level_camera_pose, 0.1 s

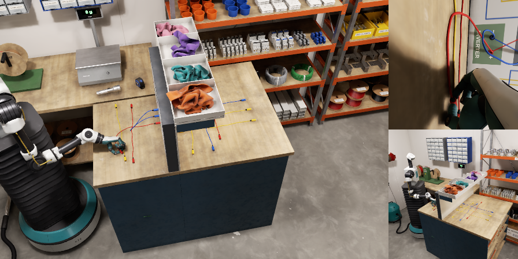R -477 1689 1386, 53 67 -52, 74 -7 67, 2, tips 17 34 106, 18 58 108, 6 43 73, -10 40 66, -21 39 59. Base. Camera 1691, -2 73 68, 100 3 0
R381922596553567448574493567002t500500500i500500500m500500500r500500500l500500500 B500500500

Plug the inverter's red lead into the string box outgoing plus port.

R380923596553567448574494567001t505524484i505477482m500500498r500500498l501500498
